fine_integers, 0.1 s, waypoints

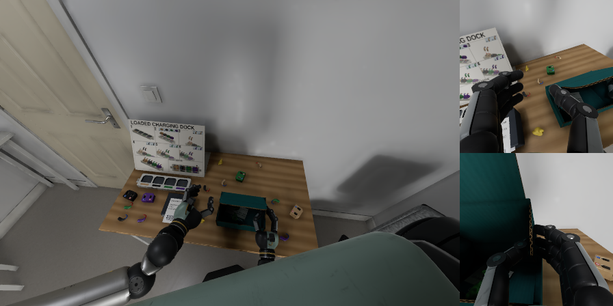R 356 -234 917, 95 -31 9, -32 -95 3, 0, tips 0 -12 144, 23 3 145, 0 4 144, -23 5 145. L 431 14 1040, 75 -53 -40, -64 -74 -22, 44, tips 0 31 145, 23 -30 146, 0 -30 147, -23 -30 146. Base. Head -14 50. Camera 126 -17 1649, 62 -15 -77, -24 -97 0
35597,-23429,91651,19390,-2854,21205,0,0,-1153,14357,2303,322,14474,0,382,14446,-2303,493,14547,43069,1378,103963,22485,-10228,15948,4366,0,3123,14495,2303,-2993,14629,0,-3013,14665,-2303,-2995,14637,0,0,0,-2402,8786

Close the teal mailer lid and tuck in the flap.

35662,-23440,91651,19340,-2861,21176,0,0,518,13499,2303,-1476,13374,0,-484,14083,-2303,275,14476,45507,-1278,107963,21805,-12327,15407,4586,0,3211,14508,2303,-3047,14621,0,-3063,14659,-2303,-3018,14649,-34,18,2,-2368,8761
